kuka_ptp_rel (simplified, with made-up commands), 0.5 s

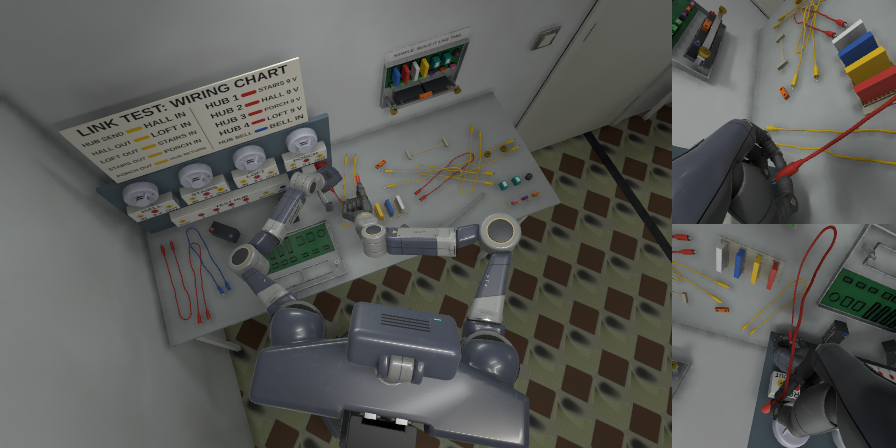R joints -1 99 -102 94 42 -64 -74, 539 135 327, 97 26 0, -7 24 -97, 0, tips 15 37 124, 16 54 126, 6 45 64, -10 42 57, -21 41 52. L joints 44 63 -81 61 71 -47 -32, 641 252 91, 11 13 -98, -75 66 0, 0, tips 18 -35 106, 19 -56 108, 7 -44 65, -10 -41 57, -22 -41 52. Torso joints 691. Base. Camera -10 81 1474, 35 8 -93, 16 -99 -3

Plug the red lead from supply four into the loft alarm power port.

R: PTP_REL {A1 20.14, A2 2.10, A3 -0.93, A4 11.63, A5 -2.00, A6 8.95, A7 -2.39}
L: PTP_REL {A1 0.96, A2 11.09, A3 5.84, A4 8.59, A5 3.21, A6 -12.96, A7 7.69}
L: GRIP(0.0)
L: SET_thumb({thumb_x 0.9, thumb_y -0.5, thumb_z -1.1})
L: SET_index({index_x 0.5, index_y 1.0, index_z -1.2})
L: SET_middle({middle_x 0.0, middle_y -1.0, middle_z -0.8})
L: SET_ring({ring_x -0.1, ring_y -2.0, ring_z -1.0})
L: SET_little({little_x -0.3, little_y -0.8, little_z -1.0})
SET_torso({t1 -1.5})
